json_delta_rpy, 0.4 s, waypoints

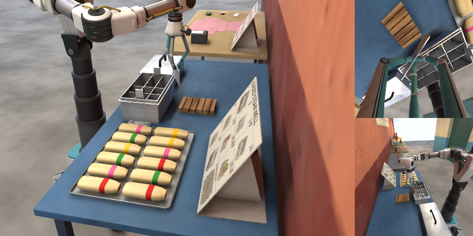R 527 -27 190, -1 0 -100, -84 -55 1, 0, tips 0 -6 198, 4 4 198, -4 4 199. Base. Camera 1038 -1284 689, -33 81 -49, 93 37 -1

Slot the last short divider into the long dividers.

{"arm": {"position": {"x": -51.4, "y": 3.8, "z": 26.4}, "rotation": {"roll": 0.4, "pitch": 1.5, "yaw": 28.9}, "grip": 0.08, "thumb": {"thumb_x": 0.0, "thumb_y": 15.4, "thumb_z": -6.5}, "index": {"index_x": -17.7, "index_y": -11.0, "index_z": -8.1}, "middle": {"middle_x": 17.2, "middle_y": -12.0, "middle_z": -9.1}}, "base": {"forward": 0.0, "left": -0.2, "turn_left": 0.0}}
